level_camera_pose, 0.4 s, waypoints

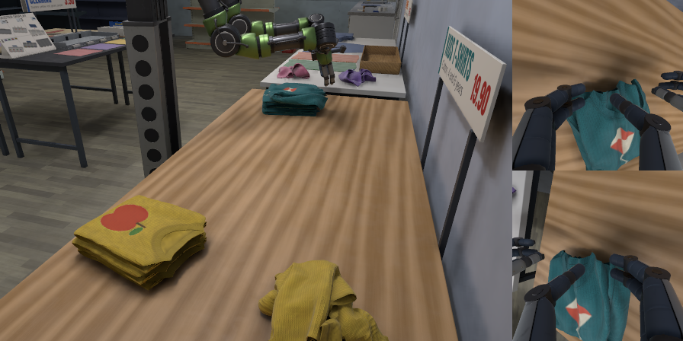R 286 355 1530, 25 90 35, 15 33 -93, 35, tips 0 -27 146, 12 25 146, -12 25 146. L 299 357 1673, 20 89 -40, -25 -35 -90, 35, tips 0 27 145, 12 -26 146, -12 -25 147. Base. Camera 504, 0 45 89, 100 0 0
R572589632525590535515533407035t500500500i500500500m500500500 L575589668520589460475465410035t500500500i500500500m500500500 B500500500

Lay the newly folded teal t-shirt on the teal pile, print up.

R567584628527591532514529405035i500499501 L570584671523590464472471409035
